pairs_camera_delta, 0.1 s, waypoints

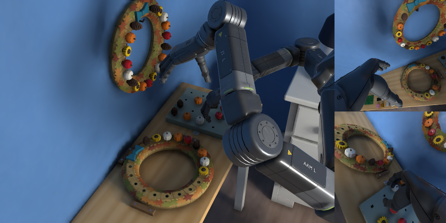R 188 24 1535, 5 75 66, -100 6 1, 38, tips 15 20 124, 24 73 125, 6 73 125, -10 40 66, -22 39 59. L 53 -96 1098, 5 75 66, 97 12 -21, 96, tips 15 12 123, 21 -106 124, 4 -106 125, -13 -107 122, -28 -104 102. Base. Camera 1139, -5 -75 -66

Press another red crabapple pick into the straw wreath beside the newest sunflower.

R: position x=+9 y=-16 z=+22 rotation rx=+0.1 ry=+0.1 rz=+0.0 grip=-1 thumb thumb_x=+0 thumb_y=+0 thumb_z=+0 index index_x=+0 index_y=+1 index_z=+0 middle middle_x=+0 middle_y=+0 middle_z=+0 ring ring_x=+0 ring_y=+0 ring_z=+0 little little_x=+1 little_y=+0 little_z=+0 | L: position x=+0 y=+0 z=+0 rotation rx=+0.0 ry=+0.0 rz=+0.0 | base forward=+0 left=-1 turn_left=+0.0
